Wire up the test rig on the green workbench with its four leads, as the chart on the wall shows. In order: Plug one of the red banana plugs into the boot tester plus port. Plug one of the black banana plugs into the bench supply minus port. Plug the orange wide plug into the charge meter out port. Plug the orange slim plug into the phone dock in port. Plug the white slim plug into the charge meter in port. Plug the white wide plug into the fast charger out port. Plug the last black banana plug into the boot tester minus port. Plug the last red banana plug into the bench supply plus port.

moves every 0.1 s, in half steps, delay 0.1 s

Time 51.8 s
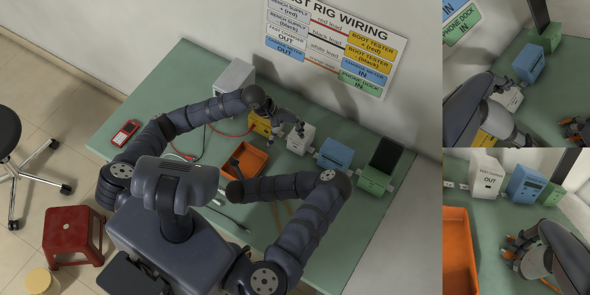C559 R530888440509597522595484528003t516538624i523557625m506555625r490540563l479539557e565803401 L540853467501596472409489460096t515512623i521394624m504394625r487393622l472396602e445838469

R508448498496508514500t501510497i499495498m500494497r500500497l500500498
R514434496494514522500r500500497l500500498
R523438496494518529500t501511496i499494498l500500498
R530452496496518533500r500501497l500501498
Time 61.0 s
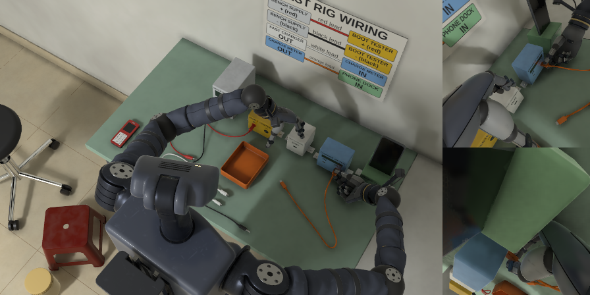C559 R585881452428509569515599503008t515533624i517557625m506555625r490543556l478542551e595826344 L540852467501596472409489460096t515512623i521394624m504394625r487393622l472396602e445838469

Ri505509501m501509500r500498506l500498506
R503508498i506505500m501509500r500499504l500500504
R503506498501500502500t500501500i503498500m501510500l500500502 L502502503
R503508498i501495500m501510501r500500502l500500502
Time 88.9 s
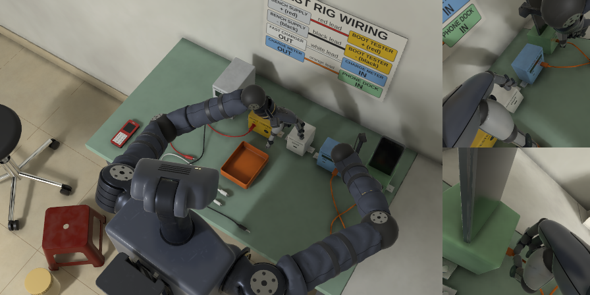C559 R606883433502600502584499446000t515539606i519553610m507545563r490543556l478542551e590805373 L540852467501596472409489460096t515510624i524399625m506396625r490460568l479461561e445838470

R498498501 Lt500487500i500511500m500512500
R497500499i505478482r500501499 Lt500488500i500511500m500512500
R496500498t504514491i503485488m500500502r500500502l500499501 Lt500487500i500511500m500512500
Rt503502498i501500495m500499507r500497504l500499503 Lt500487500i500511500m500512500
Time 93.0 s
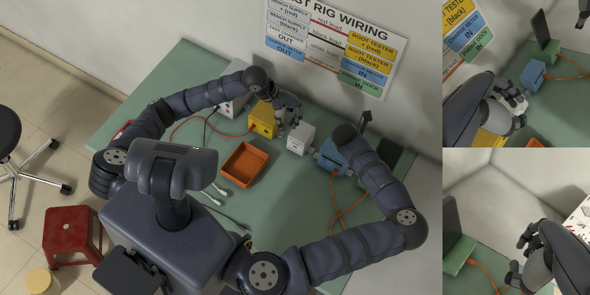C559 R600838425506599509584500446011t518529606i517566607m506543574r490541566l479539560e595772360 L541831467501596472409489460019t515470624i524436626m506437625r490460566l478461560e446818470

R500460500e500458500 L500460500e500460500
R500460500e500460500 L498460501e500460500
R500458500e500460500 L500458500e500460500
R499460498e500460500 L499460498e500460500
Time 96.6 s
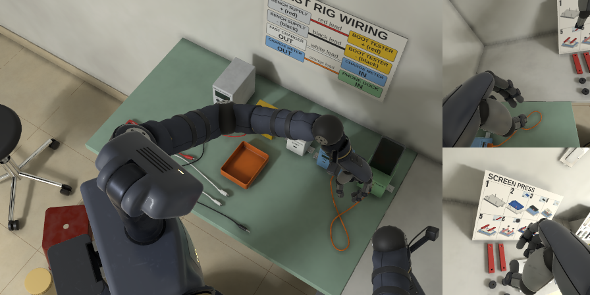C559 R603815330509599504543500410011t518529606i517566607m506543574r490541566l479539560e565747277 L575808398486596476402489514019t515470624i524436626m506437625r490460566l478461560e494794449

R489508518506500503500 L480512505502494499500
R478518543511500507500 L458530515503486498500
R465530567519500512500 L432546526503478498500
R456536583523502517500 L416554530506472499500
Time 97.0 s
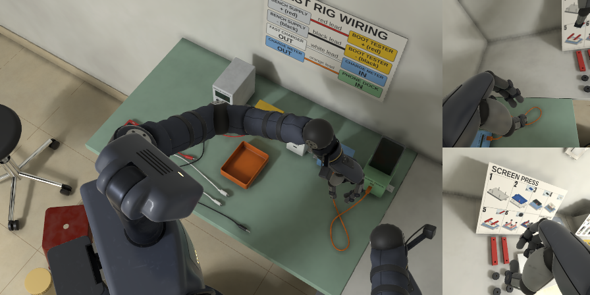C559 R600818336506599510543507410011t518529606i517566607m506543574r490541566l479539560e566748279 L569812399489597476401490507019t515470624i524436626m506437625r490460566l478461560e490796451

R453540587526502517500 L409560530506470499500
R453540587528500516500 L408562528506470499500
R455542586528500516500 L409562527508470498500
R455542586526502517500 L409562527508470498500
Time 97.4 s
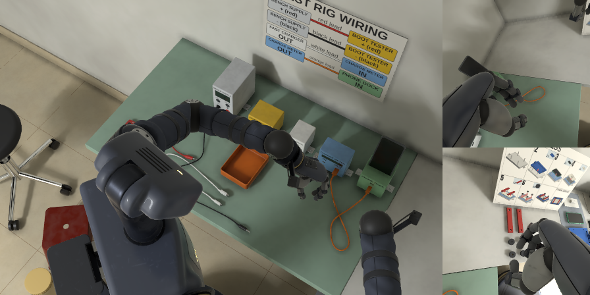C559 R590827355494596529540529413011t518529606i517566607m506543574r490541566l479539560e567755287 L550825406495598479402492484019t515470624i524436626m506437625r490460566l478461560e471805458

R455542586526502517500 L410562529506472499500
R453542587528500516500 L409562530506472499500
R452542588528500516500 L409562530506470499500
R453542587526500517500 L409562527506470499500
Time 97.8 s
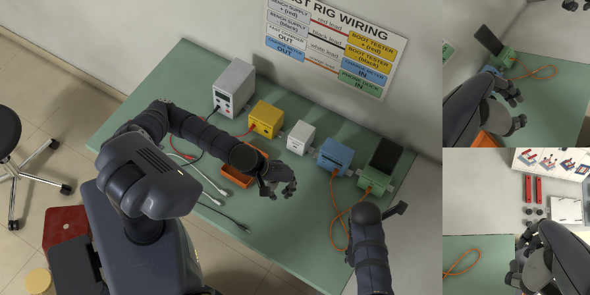C559 R580836375482587547534550420011t518529606i517566607m506543574r490541566l479539560e567763295 L530838412502599483407495463019t515470624i524436626m506437625r490460566l478461560e449808462

R455542586526502517500 L409562527509470499500
R455544586528502516500 L409562527509470499500e411482503
R453544587528500516500 L410562529506470499500
R454544589528500516500 L410562529506470499500
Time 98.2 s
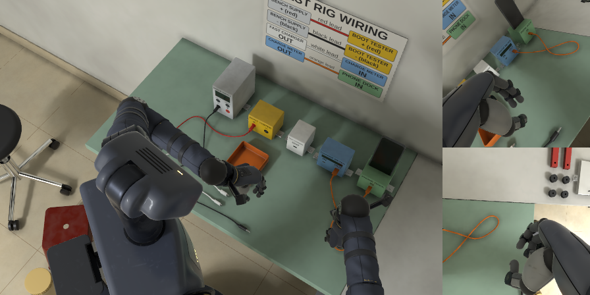C559 R569844394473573562526568431011t518529606i517566607m506543574r490541566l479539560e565774304 L511851418506599489418499443019t515470624i524436626m506437625r490460566l478461560e428806462

R454544589528502516500 L409564530508470498500
R456542583525502516500 L410562529508470498500
R465534567521502513500 L411562526508470498500
R474526547517500509500 L416558526506472499500e457484490
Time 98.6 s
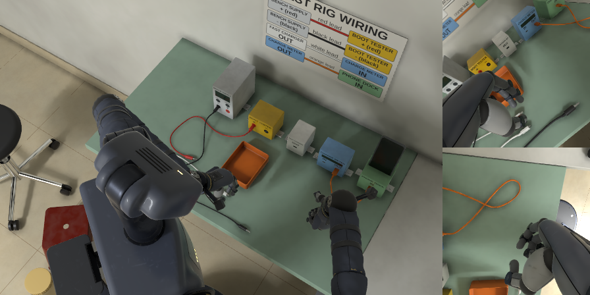C559 R559853413465556575516582445011t518529606i517566607m506543574r490541566l479539560e560785314 L492865425510599496433503426019t515470624i524436626m506437625r490460566l478461560e412801461

R488514523 L430548522506476499500e469486495
R497504506503500501500 L449534516504482500500
L473518506
L492506502
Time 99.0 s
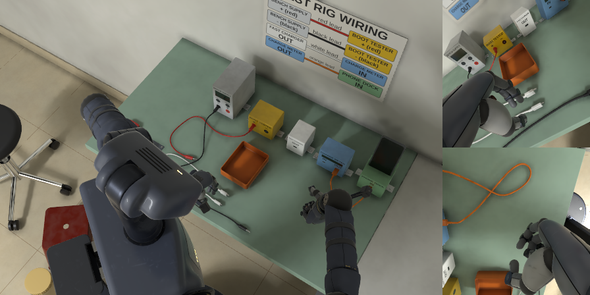C559 R557855418464551578513586450011t518529606i517566607m506543574r490541566l479539560e557789317 L478874429511599501445507417019t515470624i524436626m506437625r490460566l478461560e404798459

hold
hold
L514518501t500498500i500501500m500501500
L529538502500502500500t500499500
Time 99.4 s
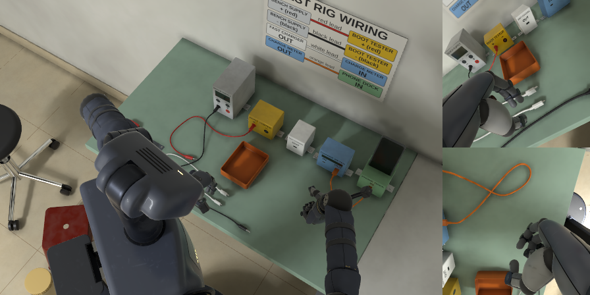C559 R557855418464551578514586450011t518529606i517566607m506543574r490541566l479539560e557789317 L478875429511599501445507417019t515470624i524436626m506437625r490460566l478461560e404798459

L532550503i500501500
L526552501500502500500i500501500
L514546501
L504534500
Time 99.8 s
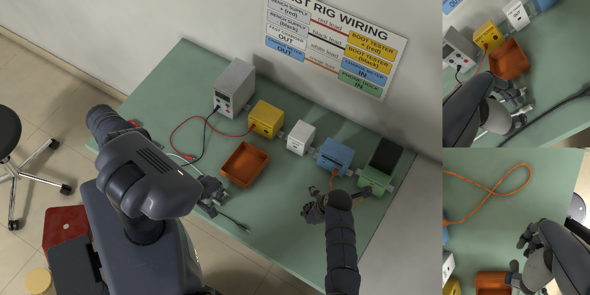C559 R557855418464551578514586450011t518529606i517566607m506543574r490541566l479539560e557789317 L484885430511599501444507417016t515469624i524437626m506437625r490460566l478461560e407805455

L500518500
L498506501
L498504501
hold
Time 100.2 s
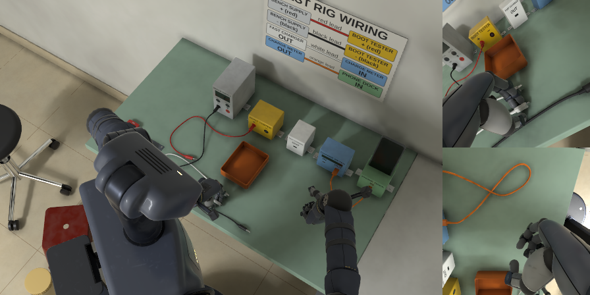C559 R557855418464551578514586450011t518529606i517566607m506543574r490541566l479539560e557789317 L485888430511599501444507418016t515468624i524437626m506437625r490460566l478461560e407807453

hold
L498502501
Lt500497500i500505500m500504500
L501500502t500496500i500506500m500505500
L502500503i500506500m500505500
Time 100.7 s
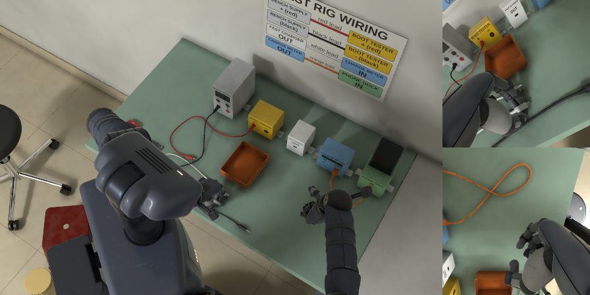C559 R557855418464551578514586450011t518529606i517566607m506543574r490541566l479539560e557789317 L484888430511599501444506418013t515468624i524440626m506439625r490460566l478461560e407807453

Lt500496500i500506500m500505500
Lt499496500i500506500m500505500
Li500506500m500505500
Lt500497499i499503499m500501499
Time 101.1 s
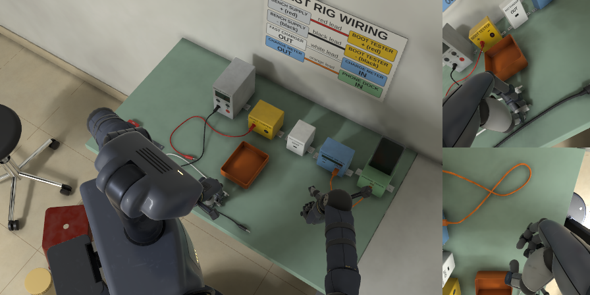C559 R557855418464551578514586450011t518529606i517566607m506543574r490541566l479539560e557789317 L485888430511599501444507417004t515464625i524446626m506445626r490460566l478461560e407807453

Lt501492497i498505498m500503498r500500498l501500498
Lt502486495i498506497m500505497r500500497
Lt502485495i498507497m500506497l501499497
L503490498t502485495i498508497m499507497r500500497
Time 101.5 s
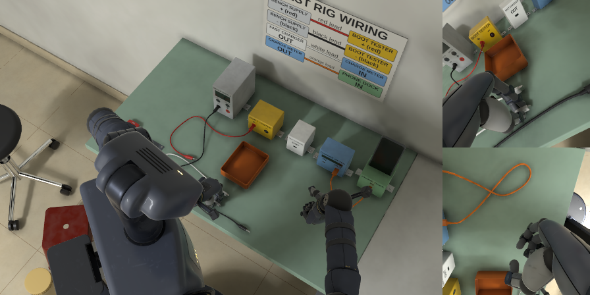C559 R557855418464551578514586450011t518529606i517566607m506543574r490541566l479539560e557789317 L485888430511599501444507417002t515463624i524447626m506445625r490460564l479461558e407807453

L507476496497496502500r500500497l501500497
L519460493491486505500r500500497l500500498e517502509
L532454491484480509500r500500497l500500498
L541456488480476509500r500500497l500500498
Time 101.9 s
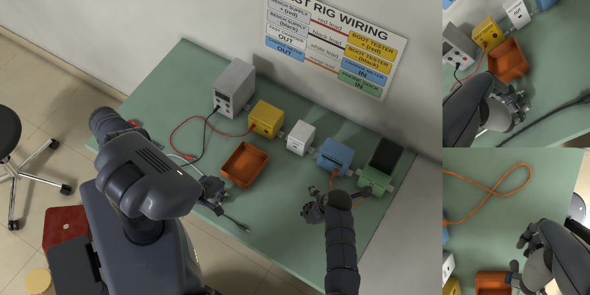C559 R557855418464551578514586450011t518529606i517566607m506543574r490541566l479539560e557789317 L487882429508600497449502414002t515463624i523446626m506446625r490460561l479460555e409807454

L544462488477474509500
L548470491476472507500r500499497l500499498
L549478493475472505500
L547486494476472502500
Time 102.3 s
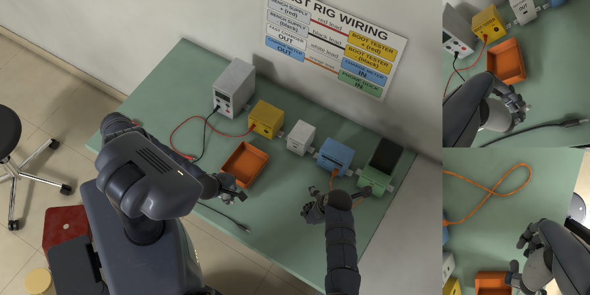C559 R557855418464551578514586450011t518529606i517566607m506543574r490541566l479539560e557789317 L497875426505598481467484407002t515463624i523446626m506446625r490459558l479460553e416812453

L548488495476472502500r500499499l500499499
L548488495476472502500
L548488495476474502500
R500500500 L546490496475474501500t501486495r499499499
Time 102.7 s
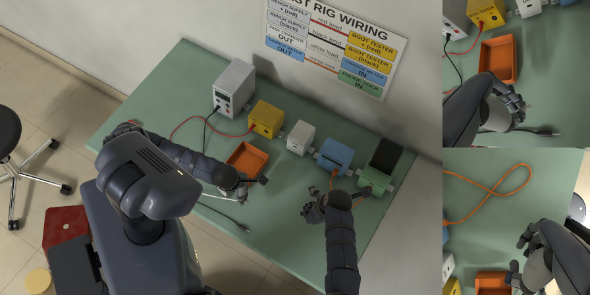C559 R557855418464551578514586450011t518529606i517566607m506543574r490541566l479539560e557789317 L507872425509593465488466407002t515463624i523446626m506446625r490458557l478458551e424818449

L546490496475472501500
L546492499474472499500e536516486
L545494502476472498500
L544494504476472498500
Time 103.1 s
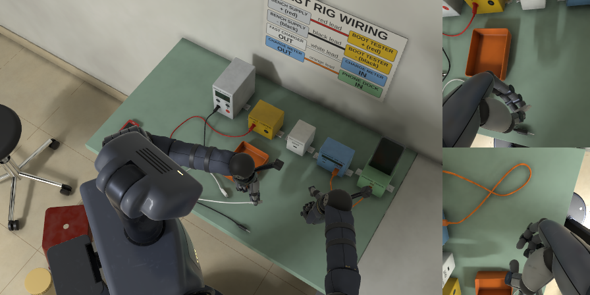C559 R557855418464551578514586450011t518529606i517566607m506543574r490541566l479539560e557789317 L518870424518585451506449414002t515463624i523446626m506446625r490458556l478458551e431823445

L542494505476474495500
L542496508477474492500
L542498508477472492500
L541500511476472491500
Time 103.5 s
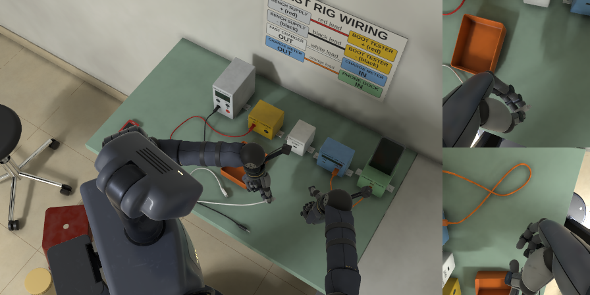C559 R557855418464551578514586450011t518529606i517566607m506543574r490541566l479539560e557789317 L527869425531575441520434427002t515463624i523446626m506446625r490458556l478458551e437826441

L539502515478472490500
L538504517479472487500
L539504519479472487500
L537504520479472487500
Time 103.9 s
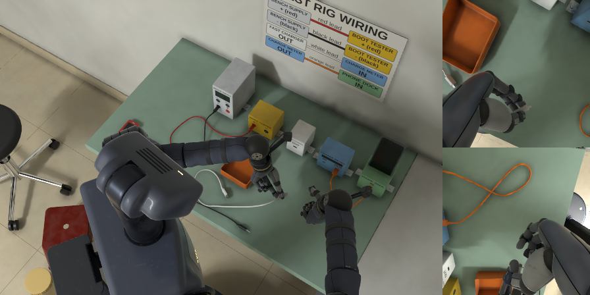C559 R557855418464551578514586450011t518529606i517566607m506543574r490541566l479539560e557789317 L537869428550561438527421445002t515463624i523446626m506446625r490458556l478458551e440828437

L536504523480472486500
L535508524481472483500
L535508524481472483500
L533508525481472483500
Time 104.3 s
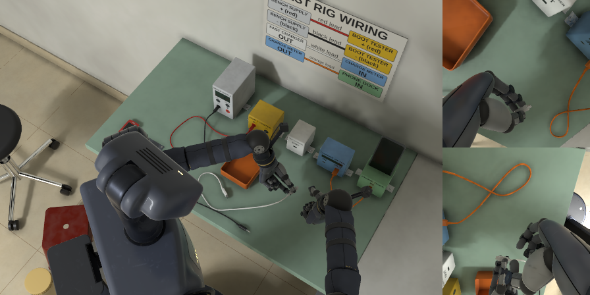C559 R557855418464551578514586450011t518529606i517566607m506543574r490541566l479539560e557789317 L545869433568545442527411463002t515463624i523446626m506446625r490458556l478458551e441831432

L535508524481472483500e509506483
L535508524482472485500
L535506524484474484500
L529506518486478487500
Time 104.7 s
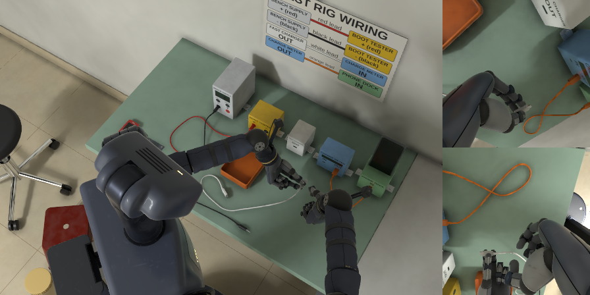C559 R557855418464551578514586450011t518529606i517566607m506543574r490541566l479539560e557789317 L554870439583529452522404481002t515463624i523446626m506446625r490458556l478458551e444832428

L520504511491484492500
L510502506495492496500
hold
hold
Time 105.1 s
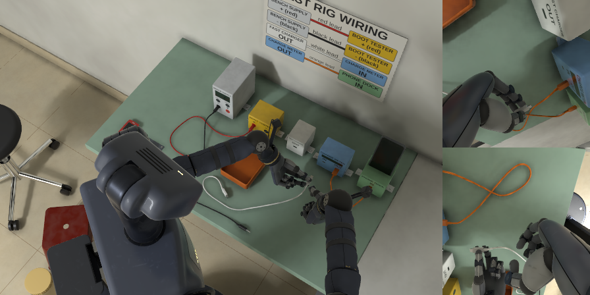C559 R557855418464551578514586450011t518529606i517566607m506543574r490541566l479539560e557789317 L558871441589521459518402489002t515463624i523446626m506446625r490458556l478458551e446833425

hold
L511512515497500499500
L521524532496502500500
L529536543494504501500
L532540548492504502500
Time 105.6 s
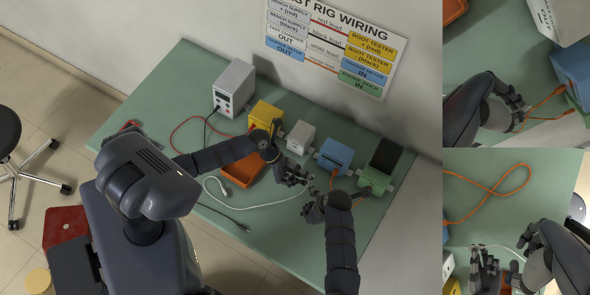C559 R557855418464551578514586450011t518529606i517566607m506543574r490541566l479539560e557789317 L560874444589520458518402491002t515463624i523446626m506446625r490458556l478458551e450832426

L533538550492502502500
L530528547496502500500
L523516535
L515506526498500501500
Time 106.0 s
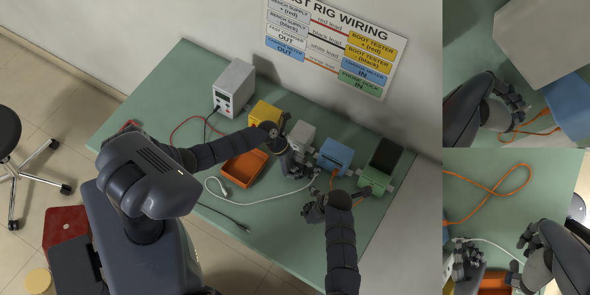C559 R557855418464551578514586450011t518529606i517566607m506543574r490541566l479539560e557789317 L567881454587518455518402496002t515463624i523446626m506446625r490458556l478458551e463827433

L509500516
hold
hold
hold
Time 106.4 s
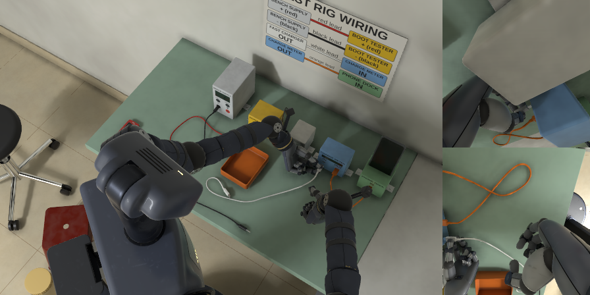C559 R557855418464551578514586450011t518529606i517566607m506543574r490541566l479539560e557789317 L569882458587518454518402497002t515463624i523446626m506446625r490458556l478458551e468824435

hold
hold
hold
L501500502500498500500
L502502503
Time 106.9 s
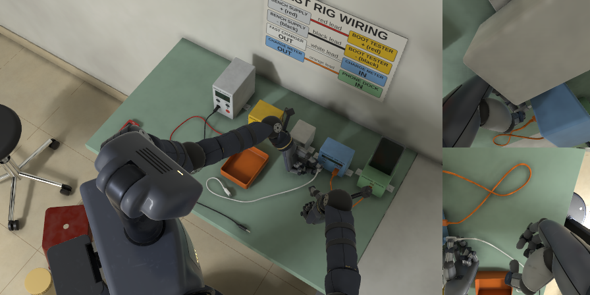C559 R557855418464551578514586450011t518529606i517566607m506543574r490541566l479539560e557789317 L569882458587518454519402497002t515463624i523446626m506446625r490458556l478458551e468824435

L503502505498498501500
L504500507498498501500
L504500507
L504500507
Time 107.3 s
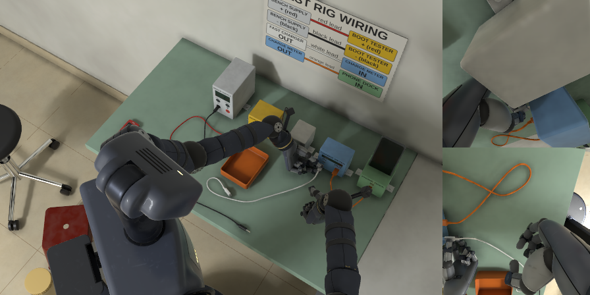C559 R557855418464551578514586450011t518529606i517566607m506543574r490541566l479539560e557789317 L569882459588518456519402498002t515463624i523446626m505446625r490458556l478458551e469824435

L504498507
L504498507
hold
hold
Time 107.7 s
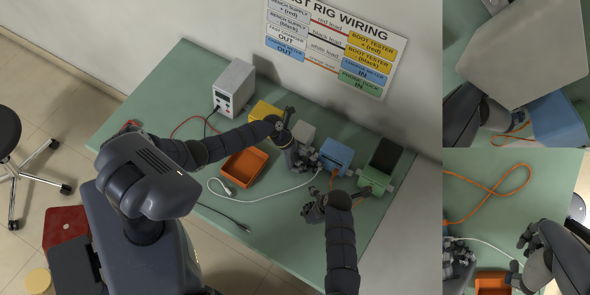C559 R557855418464551578514586450011t518529606i517566607m506543574r490541566l479539560e557789317 L570882460588518455519402498002t514463624i523446626m505446625r490458556l478458551e470823436

Lt504482494i498511496m500508496
Lt505471487i497517492m500514492r500500501
Lt507464481i495520490m499518490
Lt507463480m498518489r500499500
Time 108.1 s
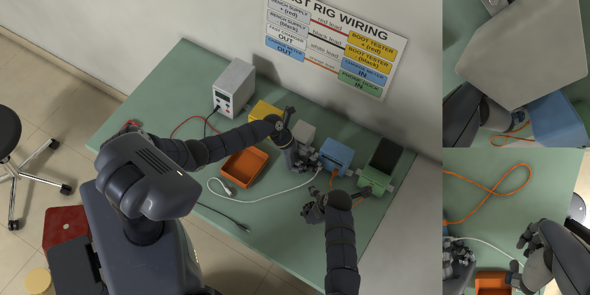C559 R557855418464551578514586450011t518529606i517566607m506543574r490541566l479539560e557789317 L570883460587518455520402498001t515463624i528449625m509446625r490458556l478458551e471823436

L504498507502498499500t506462479i491517492m496518489
Lt507462479i492518491
hold
hold
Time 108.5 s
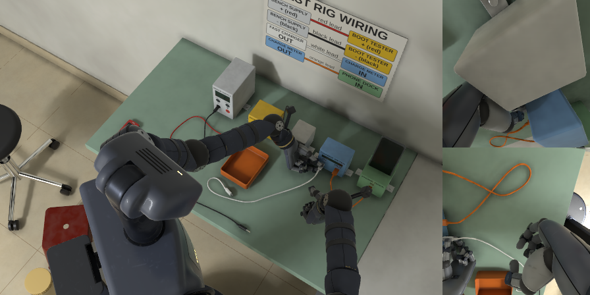C559 R557855418464551578514586450011t518529606i517566607m506543574r490541566l479539560e557789317 L570882460588519456520402497000t513462624i523448626m505446625r490457556l478458551e471823436

L502500503498500497500
L504500507497500495500t510463480i495520490
L507500508496498493500
L509500511496498493500
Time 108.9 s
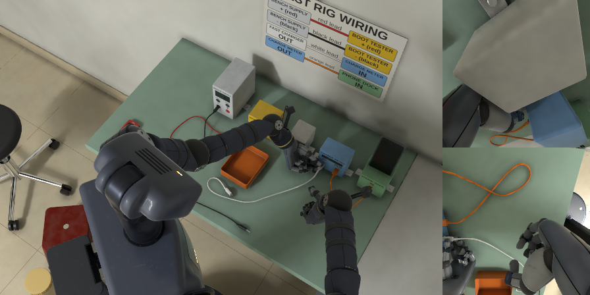C559 R557855418464551578514586450011t518529606i517566607m506543574r490541566l479539560e557789317 L570882461588516455518402499000t513462624i523448626m505446625r490457556l478458551e471822436

L510500513
L512500516
L514500517
L515498519
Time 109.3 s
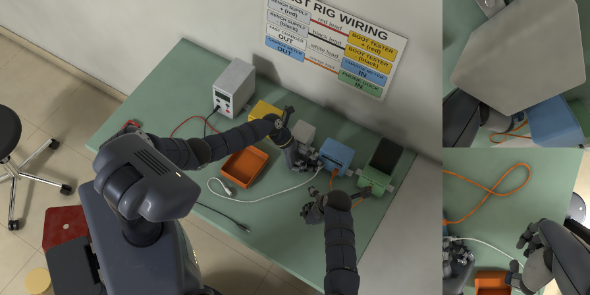C559 R556855418464551578514586450011t518529606i517566607m506543574r490541566l479539560e557789317 L570882461588514455516401501000t513462624i523448626m505446625r490457556l478458551e473821437

Lt507463480r500500499
hold
hold
L513496518504498500500
L512494516506498503500
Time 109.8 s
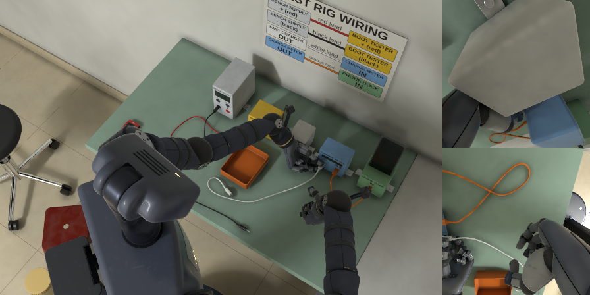C559 R556855418464551578514586450011t518529606i517566607m506543574r490541566l479539560e557789317 L571882461588515455517401501000t511462624i523448626m504446625r490457556l478458551e474820437

hold
L512496516
L512498516
L512498516499498494500
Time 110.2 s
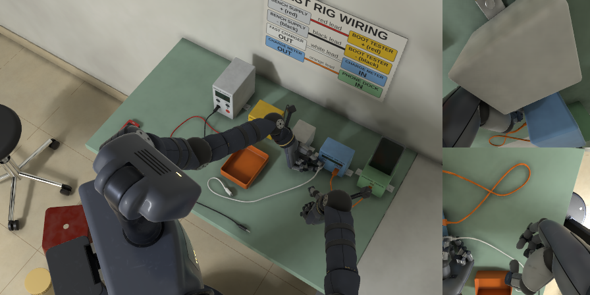C559 R556855418464551578514586450011t518529606i517566607m506543574r490541566l479539560e557789317 L571882461588518455519402499000t511462623i523448626m504446625r490457556l478458551e473821437

L513500515497498490500
L515500514495498487500
L515500514495498487500
L514500513496500489500
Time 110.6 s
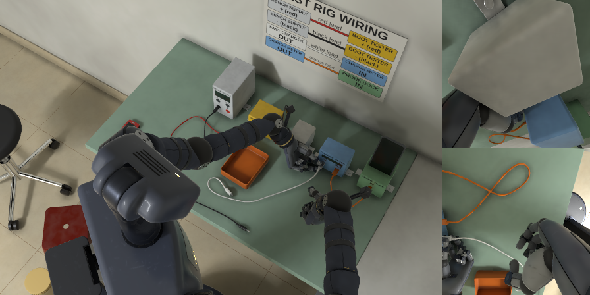C559 R556854418464551578514586450011t518529606i517566607m506543574r490541566l479539560e557789317 L571882462589513456516401501000t511462624i523448626m504446625r490457556l478458551e474820437

hold
L512498514500500496500
L511498515502500499500
L511498515503502501500
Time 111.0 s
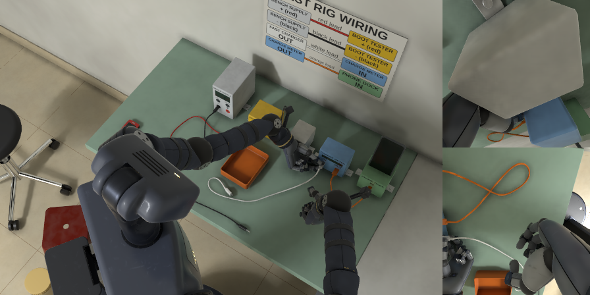C559 R556855418464551578514586450011t518529606i517566607m506543574r490541566l479539560e557789317 L571882462589511456514401502000t512462624i523447626m505447625r490457556l478458551e474820437

L511498515503502501500
hold
hold
L508496509
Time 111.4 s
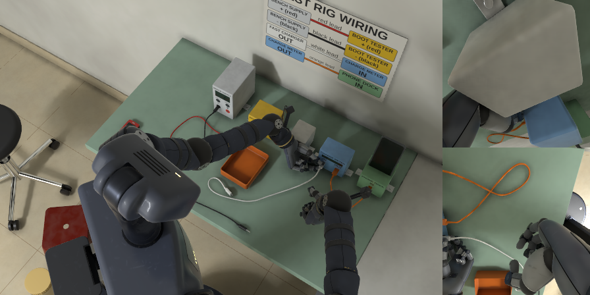C559 R556855418464551578514586450011t518529606i517566607m506543574r490541566l479539560e557789317 L571882462589513456515401501000t512462624i523448626m505447625r490457556l478458551e474821437

L504496507
L502496503
L498496501t505471487i496516493m500514492
Lt502490497i499505498m500505498
